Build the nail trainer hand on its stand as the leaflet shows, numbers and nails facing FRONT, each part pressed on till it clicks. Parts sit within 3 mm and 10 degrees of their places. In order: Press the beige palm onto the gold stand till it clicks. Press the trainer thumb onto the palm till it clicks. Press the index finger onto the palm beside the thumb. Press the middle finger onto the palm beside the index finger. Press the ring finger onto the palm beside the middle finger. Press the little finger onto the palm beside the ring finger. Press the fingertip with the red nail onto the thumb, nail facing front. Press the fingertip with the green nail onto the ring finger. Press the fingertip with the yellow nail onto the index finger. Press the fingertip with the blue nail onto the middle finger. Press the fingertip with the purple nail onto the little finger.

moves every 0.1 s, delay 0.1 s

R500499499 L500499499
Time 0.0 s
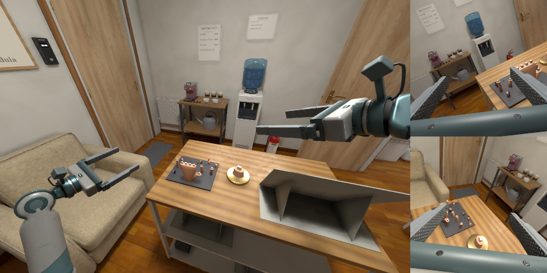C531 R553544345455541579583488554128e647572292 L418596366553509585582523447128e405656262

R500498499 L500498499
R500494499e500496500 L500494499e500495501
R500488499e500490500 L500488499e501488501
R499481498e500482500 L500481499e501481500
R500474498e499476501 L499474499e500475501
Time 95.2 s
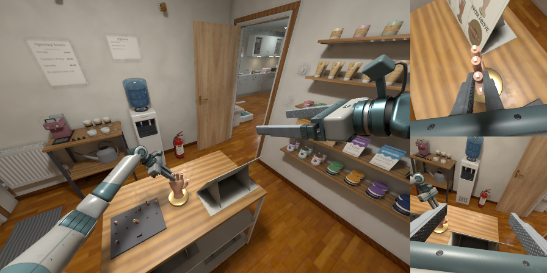C531 R553544344455541579583488554128e646572291 L455661396555582515519505402017e393623306

hold
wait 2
L499506499
L499510498
L499513498
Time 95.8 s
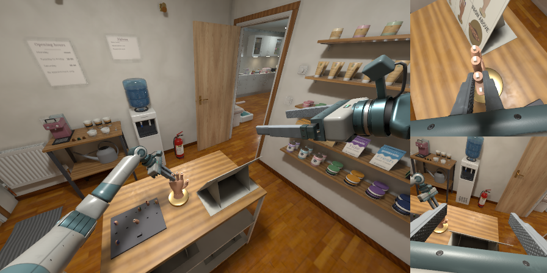C531 R553544345455541579583488554128e646572291 L455661396555582515519506402017e393624306

L499516498
hold
hold
L499509498
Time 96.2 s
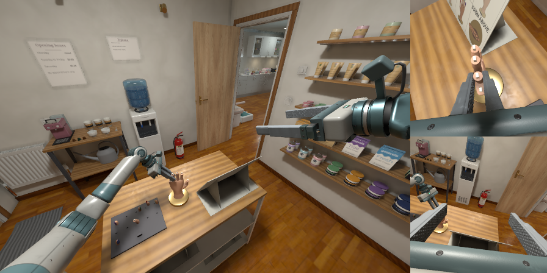C531 R553544345455541579583488554128e646572292 L455662397555582516519506402017e393624307

L499503498
L499500498
L499499498
L499498498
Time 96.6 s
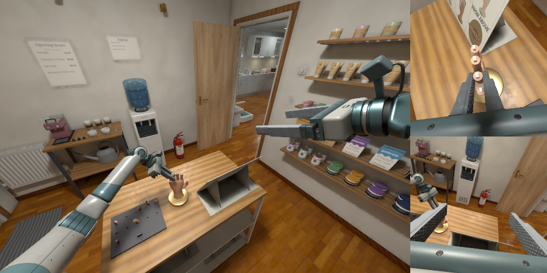C531 R553544345455541579583488554128e646572292 L455662396555582515519506402017e393624306

hold
hold
hold
L499498498499500500511
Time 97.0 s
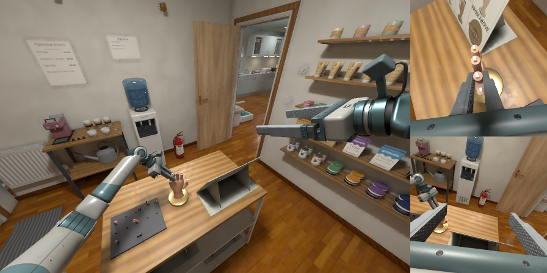C531 R553544344455541579583488554128e646572291 L455661396555582515519506402017e393624305

hold
hold
hold
L499496499
L497488498
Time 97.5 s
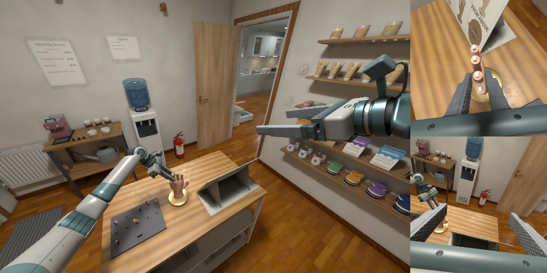C531 R553544344455541579583488554128e647572291 L455661396555582515519505402028e393624306

L491476496
L483462491
L474461485e475484495
L466470477
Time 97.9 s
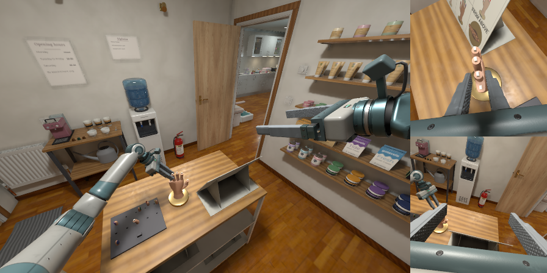C531 R553544344455541579583488554128e646572291 L452656395555582515519505402028e391622306

L460489471500498500500
L457511466500495500500
L457527463501493500500
L459539463501491500500
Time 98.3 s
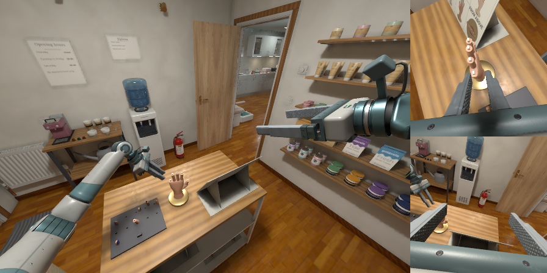C531 R553544344455541579583488554128e647572291 L441650387554583516521505402028e380620299

L461544464501490500506
L463547465501490500500
L464548465501490501500
L464548466501489501500
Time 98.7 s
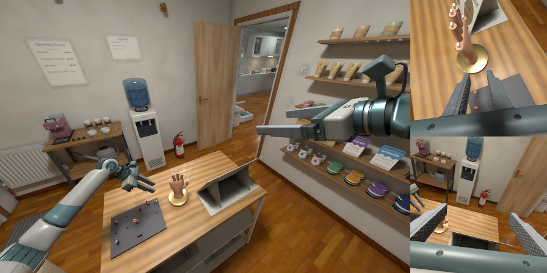C531 R553544344455541579583488554128e647572291 L429663376552582523531507405034e370625281

L463548465501489501500
L462547465501489501500
L461545463501490501500
L460541463501491501500
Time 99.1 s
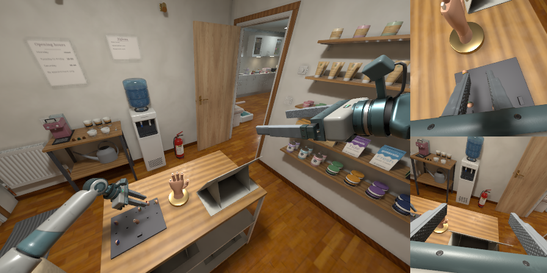C531 R553544345455541579583488554128e647572291 L417678366548582530542508410034e364628263

L463534465501493501500
L470524472
L479514481
L489507489
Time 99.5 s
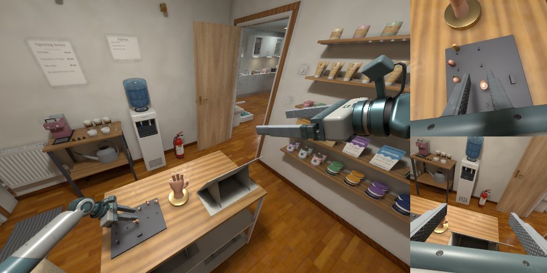C531 R553544345455541579583488554128e647572292 L405690355545582534549509414034e361628248

hold
hold
hold
hold
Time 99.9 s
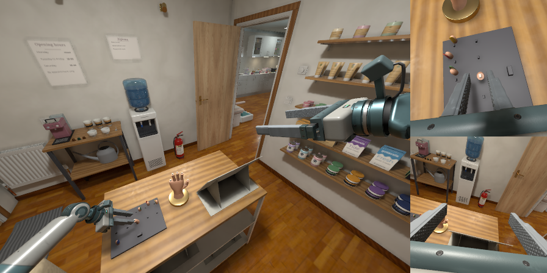C531 R553544345455541579583488554128e647572292 L402692353545582535550509414034e360627246

L503507500
L505516502500499500500
L508526505
L508529506
L507525505
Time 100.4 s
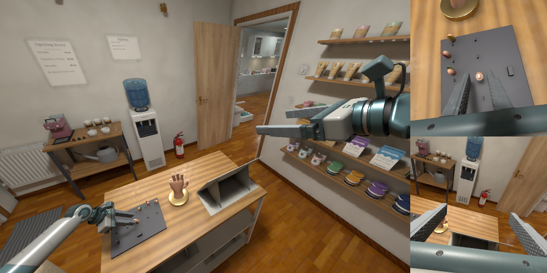C531 R553544345455541579583488554128e647572292 L403696354545582535550509414034e362629246

L505518502
hold
hold
hold
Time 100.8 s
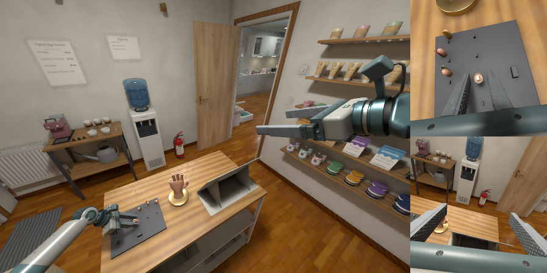C531 R553544345455541579583488554128e647572292 L405703355545582535550509414034e365633248

hold
L500499499500500500466
hold
hold
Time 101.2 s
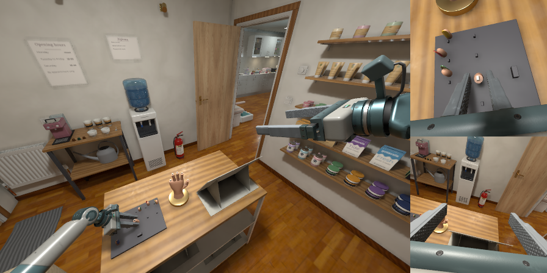C531 R553544345455541579583488554128e647572292 L405703355544582535551509414018e365633248

hold
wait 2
L501491500
L502482502
L509468509501502500500
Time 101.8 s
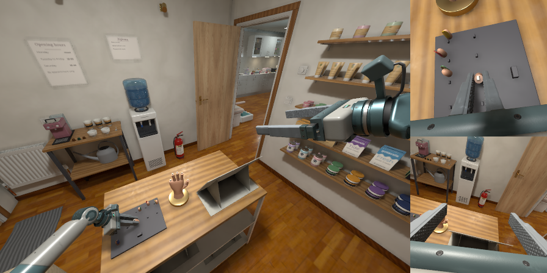C531 R553544345455541579583488554128e647572292 L405703355544582535551509414017e365633248

L518457517501504500500
L526451525500507500500
L531449531500509500500
L534450534500511500500
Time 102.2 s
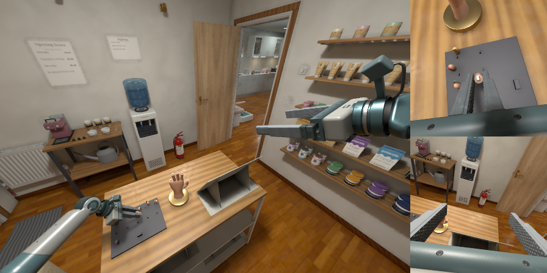C531 R553544345455541579583488554128e647572292 L411690361546582533547510412017e364631253

L536451536500511499500
L537452537500512499500
L538454537500512499500
L539455538500512500500
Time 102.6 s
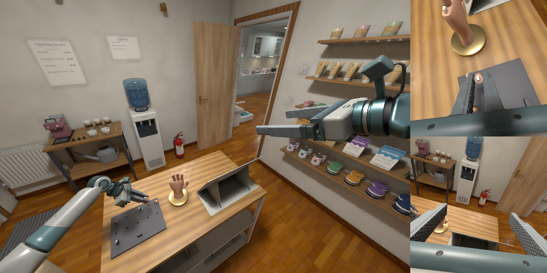C531 R553544345455541579583488554128e647572291 L422675372550582527536509407017e367629269

L540457539500511500500
L541461541500511500500
L540465540501509500500
L534474534501507500500
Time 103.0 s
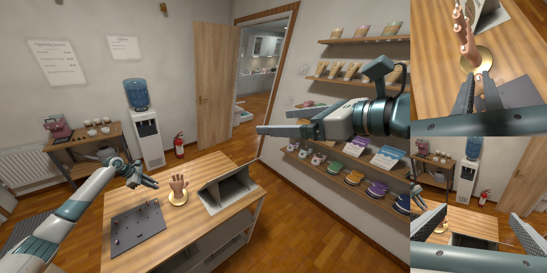C531 R553544345455541579583488554128e647572291 L434662385553582520524509403017e376625288

L525483526
L515491515
hold
hold
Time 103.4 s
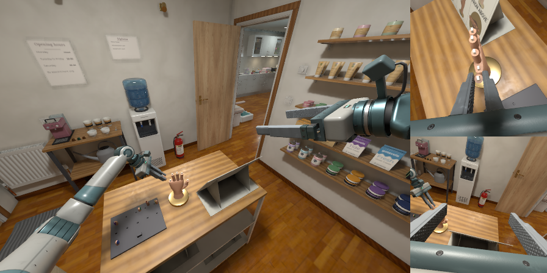C531 R553544344455541579583488554128e646572291 L442657393554582518519509402017e384622300

hold
hold
hold
L506499500
L512499501499500500500
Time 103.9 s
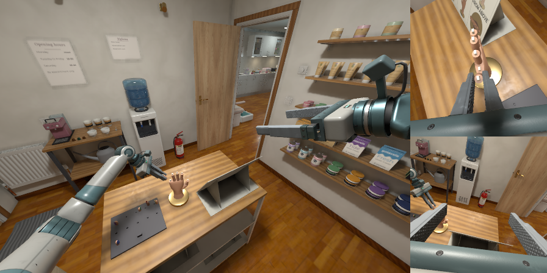C531 R553544344455541579583488554128e647572291 L442657393554582519519510402017e384622301

L517499502
L518500502
L513502501
L507505500
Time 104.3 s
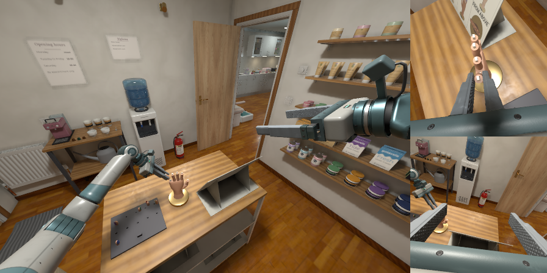C531 R553544344455541579583488554128e647572291 L447657394554582518519509402017e387622302

L503507499
L501509499
L501509500
L502509501
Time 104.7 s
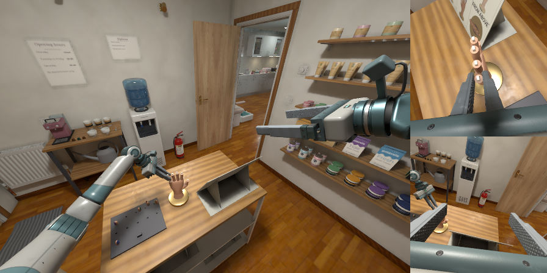C531 R553544344455541579583488554128e647572291 L448659394554582518519509402017e388623303

L501508500
L500506499
L500504499
hold
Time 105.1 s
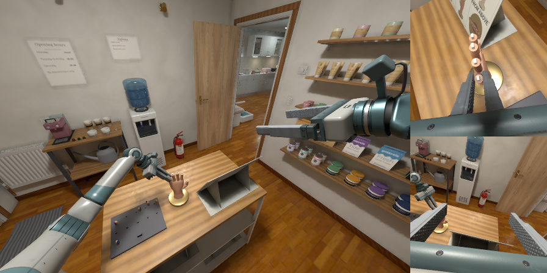C531 R553544344455541579583488554128e647572291 L449662395554582517519508402017e389624303

hold
L500505499
L500509499
L500512499
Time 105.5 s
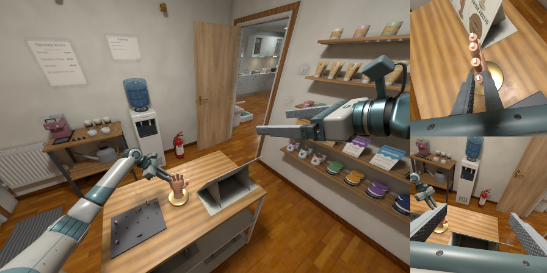C531 R553544345455541579583488554128e646572292 L449662395554582518519509402017e389624303

L500515499
L500515499
L500514499
L500508499
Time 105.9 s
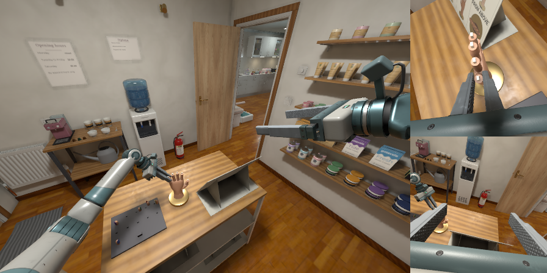C531 R553544345455541579583488554128e646572293 L448663396555581519519510402017e389625303

L500502499
L500499499
L500498499
L500497499
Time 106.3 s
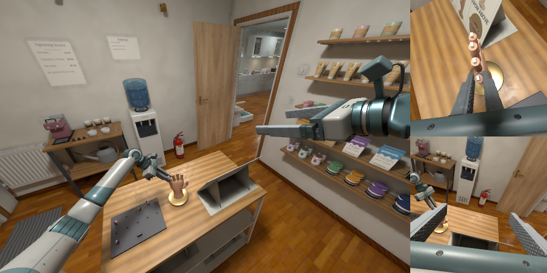C531 R553544345455541579583488554128e646572292 L449662395554582518519509402017e389624302

hold
hold
L500497499499500500511
hold
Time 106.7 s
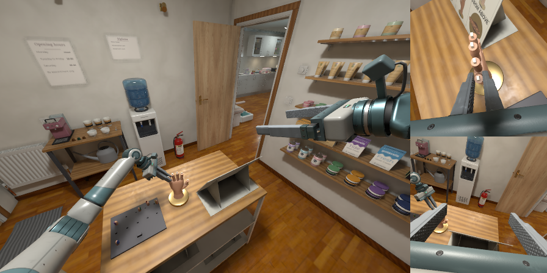C531 R553544344455541579583488554128e647572291 L449662395554582518519509402019e389624302

hold
L500499498500500500500
L499498498
L497491498
L493485497
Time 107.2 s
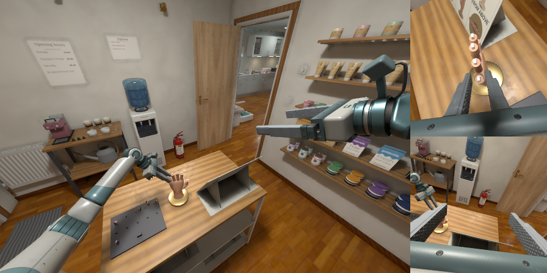C531 R553544344455541579583488554128e646572291 L449662394554582518519508402028e389624302

L485484494
L477491491500503501500
L472505488499513504500
L471517486499524508500
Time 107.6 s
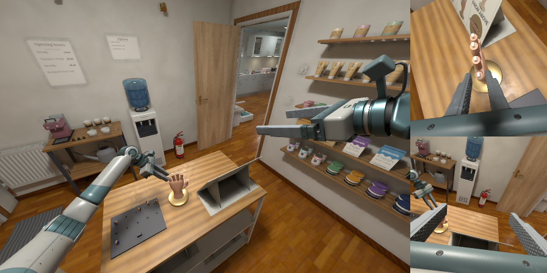C531 R553544344455541579583488554128e646572291 L445658393554582518519509402028e386623301

L474524486499533511500
L477527486499538513500
L478527488500540514500
L478526489502541514504
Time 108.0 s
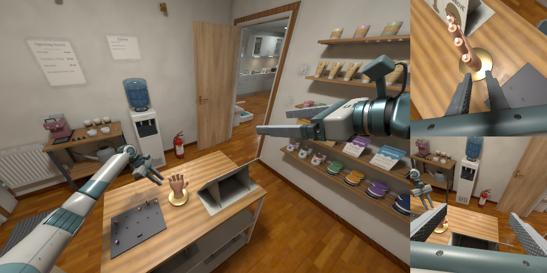C531 R553544344455541579583488554128e647572291 L437665390548588502488508401028e386618306

L477526489504541513500
L477526490506541513500
L477526491507541512500
L478527492508541512500
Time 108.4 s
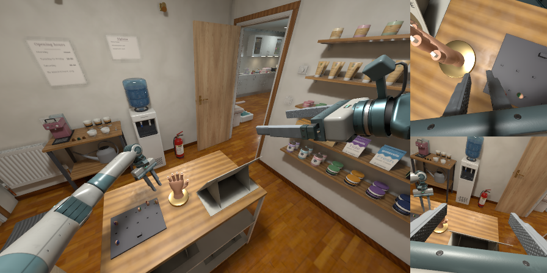C531 R553544344455541579583488554128e646572291 L429673386532594486446507416032e389613312

L478527494509540510500
L478527495511540509500e495500497
L478526495512540508500e489500492
L478525495512541507500
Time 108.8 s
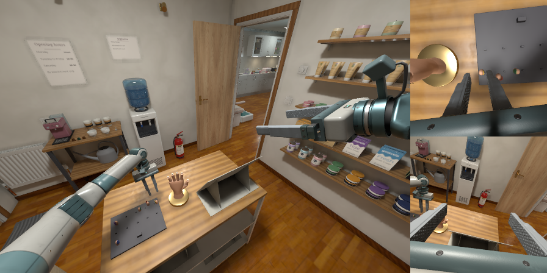C531 R553544344455541579583488554128e646572291 L423682385515598485414505449032e390612312

L478526495513540505500
L478526495512538503500
L478525494510529502500
L480521494506518501500
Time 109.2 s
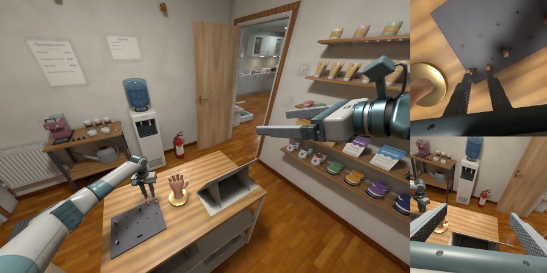C531 R553544344455541579583488554128e647572291 L416691383504600495400503491032e384614307

L486515495
L492507497501503500500
L497502498
hold
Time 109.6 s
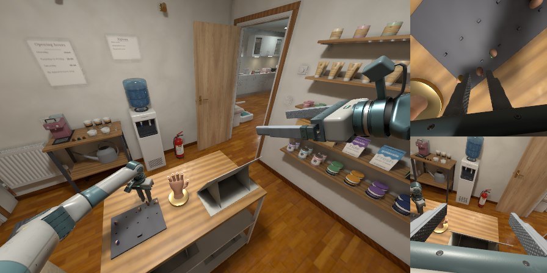C531 R553544344455541579583488554128e647572291 L411697382502600499400503507032e381615303

hold
hold
L500506499
L500514499501501500500
L500522499
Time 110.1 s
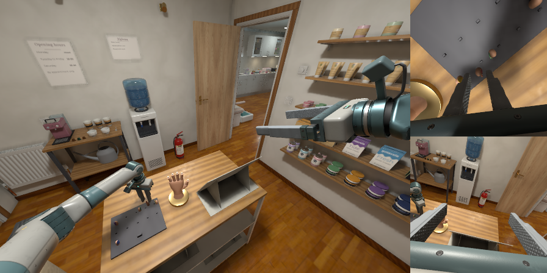C531 R553544344455541579583488554128e647572291 L410697382502600499400503507032e380615303

L500525499
L500521499
L501515499
hold
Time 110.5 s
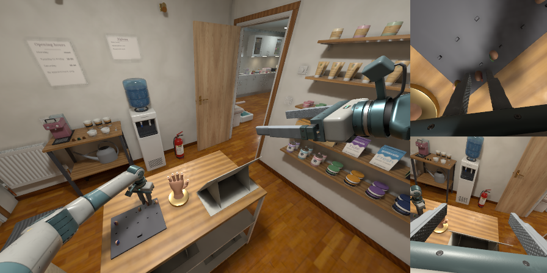C531 R553544344455541579583488554128e647572291 L411705382503600500400503508032e383618303

L500503499
hold
hold
L500499499500500499468
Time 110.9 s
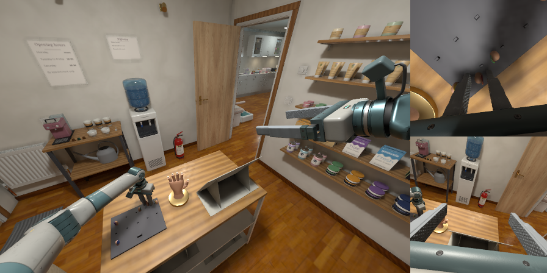C531 R553544344455541579583488554128e647572291 L411707382503600500400502508032e384619303

hold
hold
hold
hold
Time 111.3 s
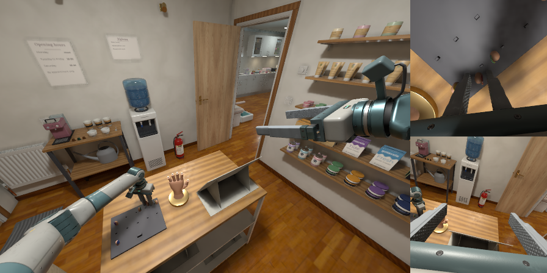C531 R553544344455541579583488554128e647572291 L411707382503600500400503508023e384619303

hold
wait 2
L500491499
L503481498
L513466496500502500500
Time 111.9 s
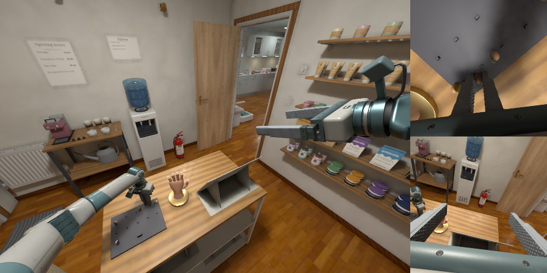C531 R553544344455541579583488554128e647572291 L411706382503600500400503508015e384619303

L526456493500505500500
L539451491500514500500
L547450490500522500500
L552452491499529500500e508485519
